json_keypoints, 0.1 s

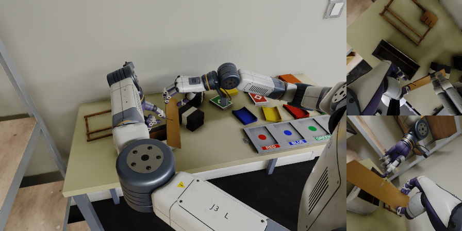R 596 -251 164, 60 9 -79, 62 58 53, 40, tips 15 17 124, 23 71 125, 7 73 125, -10 42 56, -22 42 51. L 592 -150 156, -58 -56 -59, -59 -22 78, 7, tips 15 -31 124, 16 -62 125, 6 -44 75, -10 -41 66, -21 -39 59. Base. Camera 241 364 671, 39 -67 -63, -88 -48 -3
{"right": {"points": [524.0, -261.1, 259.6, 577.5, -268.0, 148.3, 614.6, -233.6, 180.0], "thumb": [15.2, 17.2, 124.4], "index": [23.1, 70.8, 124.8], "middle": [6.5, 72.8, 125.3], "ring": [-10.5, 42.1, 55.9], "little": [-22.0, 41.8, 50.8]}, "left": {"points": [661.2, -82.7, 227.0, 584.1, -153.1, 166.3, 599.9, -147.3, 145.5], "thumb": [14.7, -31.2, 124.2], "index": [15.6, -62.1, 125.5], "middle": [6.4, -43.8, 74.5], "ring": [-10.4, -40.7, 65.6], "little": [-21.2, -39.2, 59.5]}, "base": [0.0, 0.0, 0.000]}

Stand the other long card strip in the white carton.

{"right": {"points": [524.1, -261.0, 259.7, 582.1, -263.6, 152.3, 610.1, -237.7, 176.2], "thumb": [16.1, 27.1, 123.2], "index": [23.6, 68.5, 125.0], "middle": [6.3, 66.9, 123.4], "ring": [-10.7, 42.4, 55.7], "little": [-21.6, 41.8, 50.7]}, "left": {"points": [657.6, -87.7, 222.8, 580.2, -157.3, 161.5, 596.2, -151.8, 140.9], "thumb": [14.8, -31.3, 124.3], "index": [14.8, -62.3, 125.6], "middle": [6.4, -43.7, 73.9], "ring": [-10.5, -40.8, 65.5], "little": [-20.8, -39.0, 59.5]}, "base": [0.1, 0.1, 0.000]}
